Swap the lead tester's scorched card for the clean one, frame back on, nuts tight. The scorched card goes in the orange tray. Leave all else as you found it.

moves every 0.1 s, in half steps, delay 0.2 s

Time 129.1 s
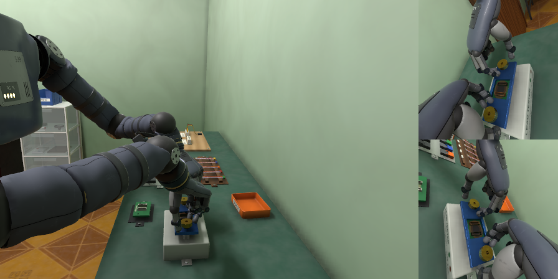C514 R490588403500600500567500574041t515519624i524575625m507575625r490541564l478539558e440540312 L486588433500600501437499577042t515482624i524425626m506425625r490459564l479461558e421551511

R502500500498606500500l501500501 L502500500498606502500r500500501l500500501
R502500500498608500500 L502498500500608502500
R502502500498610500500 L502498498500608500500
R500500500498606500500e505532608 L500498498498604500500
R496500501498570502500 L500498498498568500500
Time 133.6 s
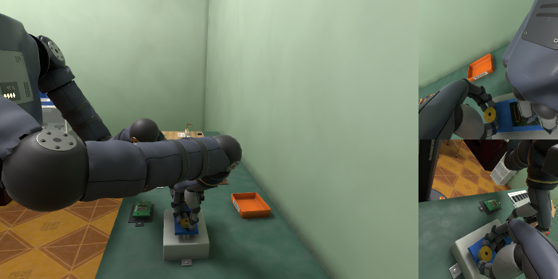C514 R491588403500600500456500590025t514527624i524567625m506567625r490543556l478541551e451531323 L487588432500600500405500469024t514474624i524434625m506434624r489457556l478458551e416566488

R498500502502590498500r500498506l500499504e465514450 L500500502498592500500t501507500i500494500m500493501r500502506l501502505
R498500502502586500500i500503500r500499504l501499504e462534470 L500500502498586502500t501503500r500501504l501501503
R498500500500586500500r500500503l501499506 L500502502500584502500l501502505
R500500500500586500500r500500502 L500502502500586500500r501502503l501501504
R500500500500588500500r500500502l500499504 L500500502500588500500r501502503l501501503
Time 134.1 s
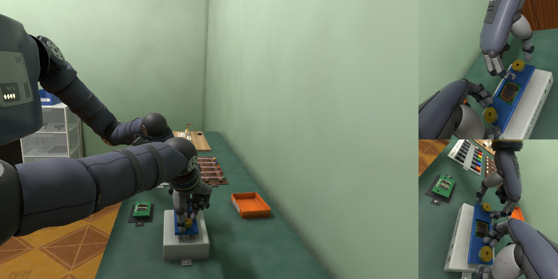C514 R490588403500600500539500592041t515519624i524574625m506575625r490540561l478540555e442536311 L487588432500600500414500551042t515482624i524425625m506425625r490459561l478460555e418556508

R502500500500594500500r500500502l500500502 L502500502500594502500r500501503l500500502
R502500502498600500500r500500502 L504500501500602502500l500500501
R502500502498606500500r500500502 L502500500498606502500
R502500500498608500500r500500502 L502500500498608502500r500499501
R500502500498610500500 L502500498500610500500r500499501
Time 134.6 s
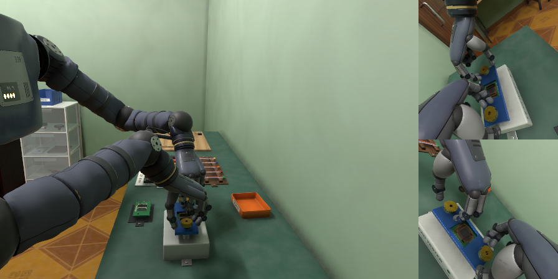C514 R490588403499600500596500529041t515519624i524575625m506575625r490540564l478539559e439549322 L487588433500600501485499599041t515482624i524425625m506425625r490461564l478461560e429545508

R498502500498608500500 L500500498500606500500r500499501
R498500500498574500500e504516578 L500498500500572500500
R498500502496530501500 L500498500500530500500
R498500500
hold
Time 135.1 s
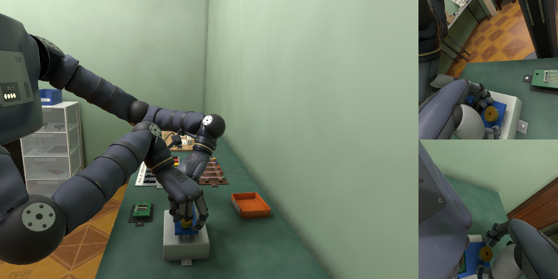C514 R491588403501600501586500448041t515519624i524575625m506575625r490540566l478539559e439556342 L487588433500600500563500578041t515482624i524425625m506425625r490460566l478461560e442539495

Rt500502500i500498500m500498500 Lt500497500i500502500m500502500
Rt500510500i500489500m500489500 Lt500489500i500511500m500511500
R500500502500498500500t500511500i500488500m500488500 L500500500500498500500t500488500i500512500m500512500
Rt500507500i500496500m500493500 Lt500498500i499501500m500501500
R500500500500498500500t500504499i499498499m500498499 L500500500500498500500t501493498i499502499m500502498r500500499l501500499
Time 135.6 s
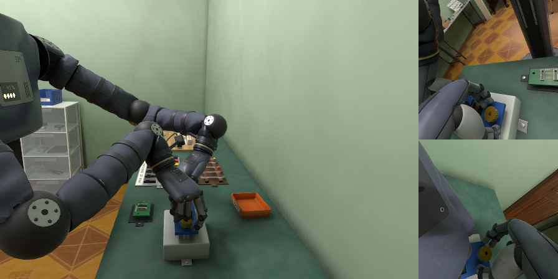C514 R490588403500600500585500448030t515524624i524568625m506569625r490540566l478539559e439556342 L487588433500600500563500577029t515475624i524432625m506431626r490460566l478461560e442539495

R500500500500496500500t501508498i499496499m500497498r500500497l501500498 L500500500500496500500t501487496i499505498m500505497r500500497l501500497
R500500500500492500500t501514496i499492498m500493497 L500500500500492500500t502482495i499509498m500509497
R500500498500460500500t501514496r500500497l501500497 L498498500500460500500r500500497l501500497
R500498498500418500500t501515496i499493498m499492498r500500497 L498498500500418500500r500500497l501500497
R498498498500396500500l500500498e500464397 L498500500500396500500t501487496m500506498
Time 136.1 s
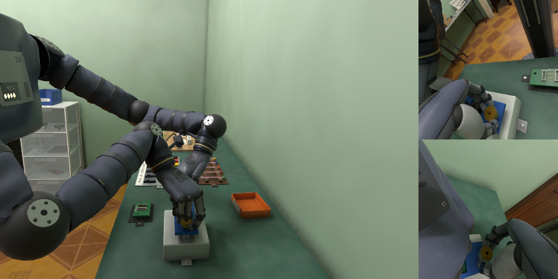C514 R490588403500600500589500455020t515529624i523564625m506565625r490540563l479539558e439555338 L487588433500600500557500582020t515470624i524435625m506435624r490460563l479461557e440541498

R498498498502392500500r500500497l500500498 L498500500500392500500t501486496r500500497l500500498
R498500498502392502500i499493498r500500497l500500498 L498500498500394500500t502485496m500507498r500499497l500500498
R500500498502394500500l500501498e505440430 L498500498500396500500l500499498e438542519
R500500498502400500500t500514496r500501497l500501498e516432448 L500498498498402500500r500499498l500499498
R500500498502410500500 L500500498498410500500e458546481
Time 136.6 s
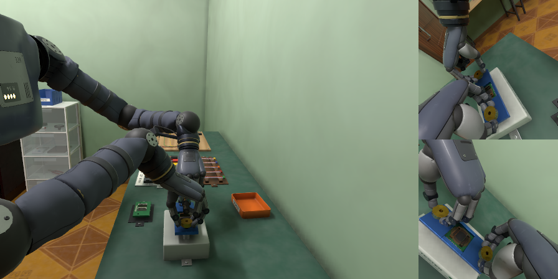C514 R490588403500600499589501546019t516530624i523564625m505564625r491540559l479539554e439543315 L487588433500600501467499594020t515470624i523436625m507435624r490460558l479461553e423549511

R500500498502416500500t499514496l500501498 L500500498500414500500
R500500498500416500500r499501499 L500500498502414500500r499499499l500499499
R502500498500416500500 L500500498502416500500
R502500498502412500500 L500500498500412500500
R502500498502406502500r500502499l500501499 L502500498502406500500t503484495r500498499l500499499
